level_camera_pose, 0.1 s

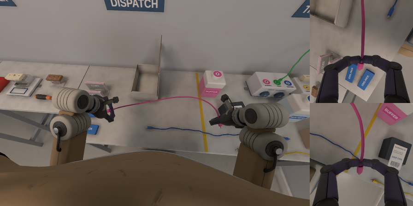R 286 501 209, 3 93 36, 92 -16 36, 0, tips 0 -10 130, 0 7 131. L -199 501 249, 12 93 34, 32 29 -90, 0, tips 0 9 130, 0 -7 131. Base. Head 6 60. Camera 1485, 0 87 50, 100 0 0
R571625302503593536592484536000t500500500i500500500 L450625312512593534532529410000t500500500i500500500 B500500500 E500500

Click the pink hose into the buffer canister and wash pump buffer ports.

Rt500508495i500486491 Lt500491494i500514492 B496494507 E500499
